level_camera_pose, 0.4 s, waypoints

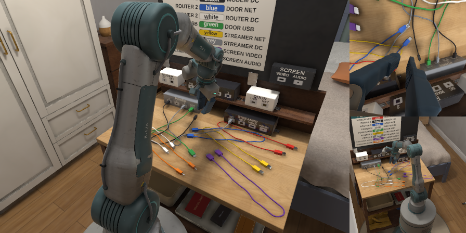R 89 519 829, -7 97 24, -48 -24 84, 20. Base. Camera 645, -3 56 83, 100 5 0
R522630457493597524452476584020 B500500500

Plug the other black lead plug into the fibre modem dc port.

R519644474477594524422467554020
